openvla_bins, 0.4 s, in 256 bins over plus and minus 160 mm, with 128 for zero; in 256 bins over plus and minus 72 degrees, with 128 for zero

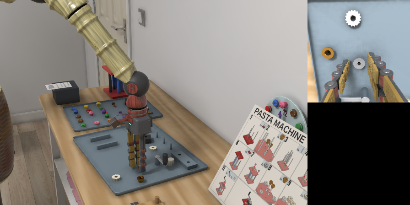R -49 201 1411, 2 93 37, -48 -32 82, 36. Base. Camera 745, -1 -93 -37

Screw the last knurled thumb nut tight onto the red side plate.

128 132 130 128 128 128 69 128 128 128
